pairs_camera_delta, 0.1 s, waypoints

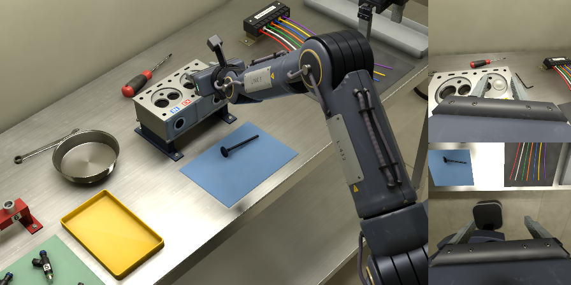R 327 -221 1278, 6 72 69, 67 -55 50, 110. L -28 -162 1478, -41 -23 88, 88 -38 30, 50. Base. Camera 1050, -6 -71 -70

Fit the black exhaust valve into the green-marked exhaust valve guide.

R: position x=+0 y=+0 z=+0 rotation rx=+0.1 ry=+0.0 rz=+0.0 | L: position x=+6 y=+9 z=-28 rotation rx=+0.1 ry=+0.0 rz=+0.0 | base forward=+0 left=+0 turn_left=+0.0
